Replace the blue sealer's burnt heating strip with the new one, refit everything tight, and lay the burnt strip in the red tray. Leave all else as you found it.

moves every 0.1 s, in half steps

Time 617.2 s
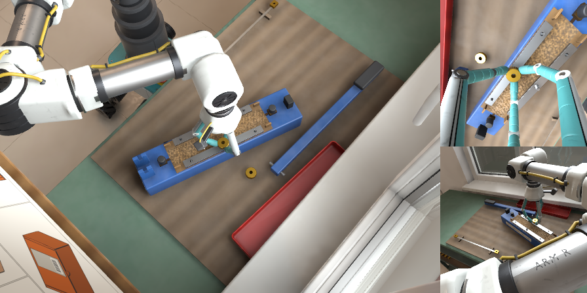C569 R487758352499600500439500579021t500483699i515509699m486510699e396680344

R499496504500356498500t500517494i480486491m520487491
R499496504500358498500t500519493i478485490m522485490
R499496504500364500500t500520493i476485489m523484490e498512498
R502498502500402500500m522484490
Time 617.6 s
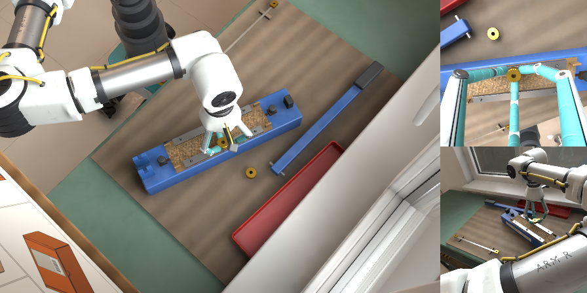C569 R487758352500600500400500510020t500484699i515508699m487510699e396681344

hold
hold
Rt500517494i479485490m520485491
R499496504t500513496i484488493m515488493
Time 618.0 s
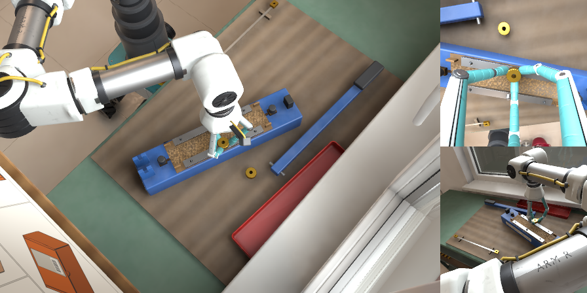C569 R487758352500600500401500487020t500484699i514509699m487510699e396681344

Rt500514496i483487493m516487493
R499494504t500517494i479486490m520485491
R499490504t500514496i484489493m515487494
R499486504
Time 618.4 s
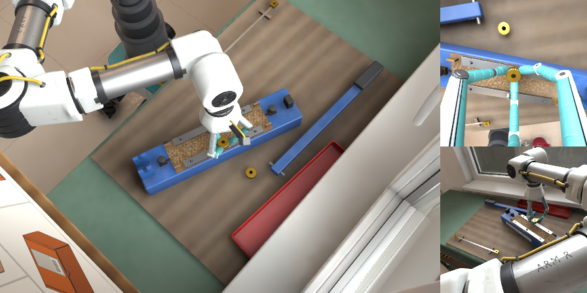C569 R487758352500600500401500487021t500483699i515508699m486509699e396681344

R501482504
R502480502t500515495i483489493m516487493
R502480502t500517495i481487492m519486492
R500482502t500514495i484489493m516488493
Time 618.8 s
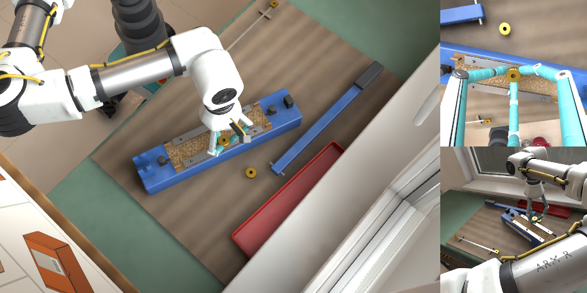C569 R488755352500600500401500487021t500483699i514508699m486509699e396680344

hold
hold
Ri485489494
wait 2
R499492494498518500500
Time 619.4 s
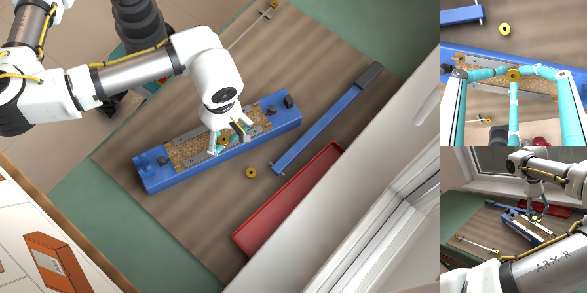C569 R488754352500600500401500487021t500483699i514508699m486509699e396680344

R500490482498540500500
R502496464500570500500e496498501
R500506449500596500500e500500500
R503522439500614500500e498504500
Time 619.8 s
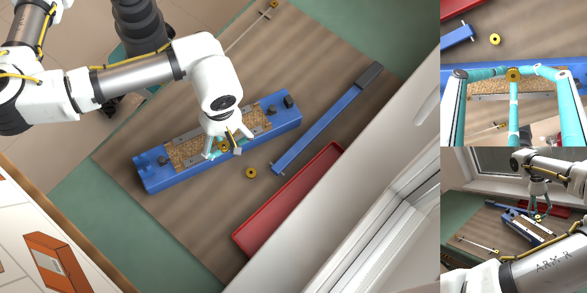C569 R488754347500600500402500520021t500483699i514508699m486509699e396680344

R503538437498622500500t500516495i484488493m517488493e503512496
R503564437498620500500t500518495i481487492m519486492e507524495
R502584443498612500500t500519493i479485490m522485490e511528494
R501592457498582500500t500520493i478485490m523484490e509532494
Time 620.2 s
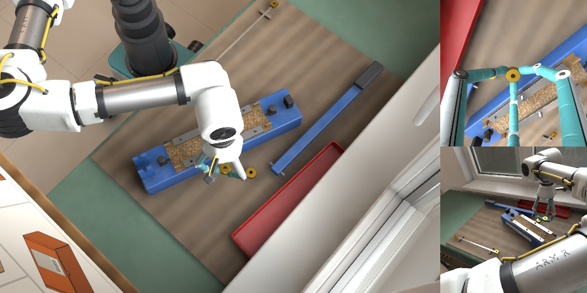C569 R488763336500600500437500577021t500483699i514508699m486509699e397682343

R499584473498552500500e507528495
R500560492
R498540500t500517495i482486492m519486492
R499520504t500514496i485488494m515488494
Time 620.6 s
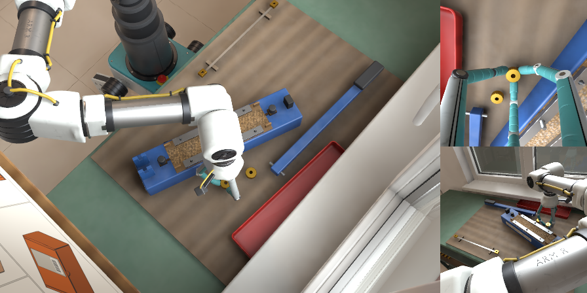C569 R488776333500600500456500590020t500483699i514508699m486509699e398686343

R500508502
Ri485489494
hold
hold
Rt500508498i492494497m508494497
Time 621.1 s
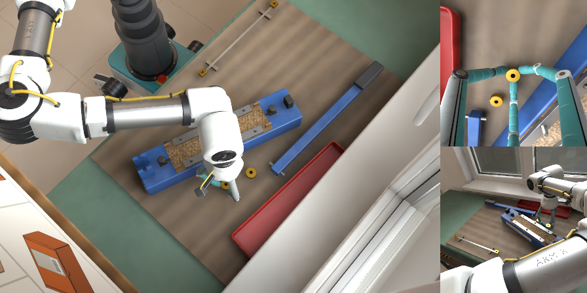C569 R488777333500600499456500590021t500482699i514508699m486509699e398687343

Rt500499500i500500501m500500501
Ri501500500m499500500
Rt500499500i501501500m499501500
Rt500499499i502501499m498501499
Rt500498500m498501500
